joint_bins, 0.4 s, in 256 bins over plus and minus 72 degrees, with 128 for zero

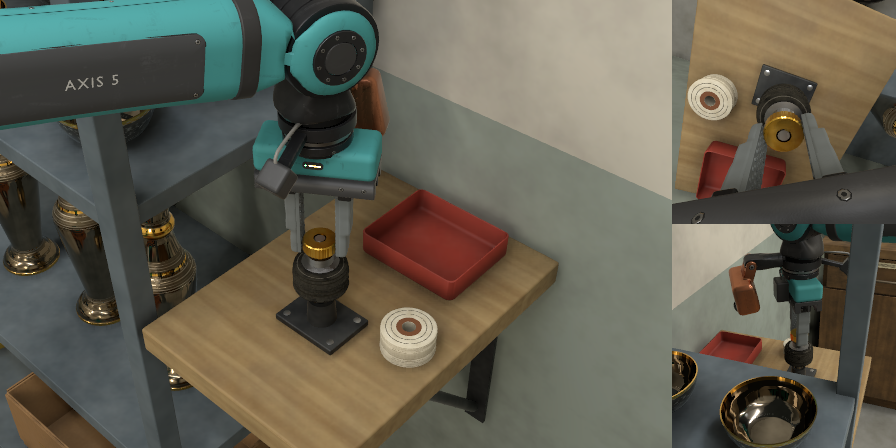R joints 18 1 97 0 82 -52, 638 -182 115, 0 0 -100, -57 82 0, 33. Camera 160 -681 708, 54 54 -64, 70 -71 -1

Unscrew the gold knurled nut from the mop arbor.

128 128 128 128 128 152 111
